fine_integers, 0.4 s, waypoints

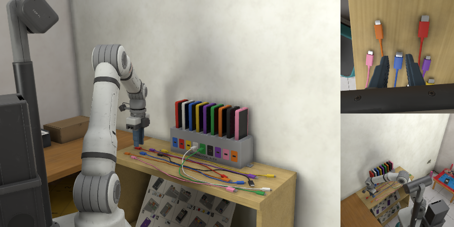R 373 433 50, -3 1 -100, 85 53 -2, 26. Camera -184 -921 532, 45 86 -24, 88 -47 -4
37344,43297,5004,-15143,-27161,21,2581

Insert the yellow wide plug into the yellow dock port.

46590,39172,4967,-15995,-29605,2039,2680
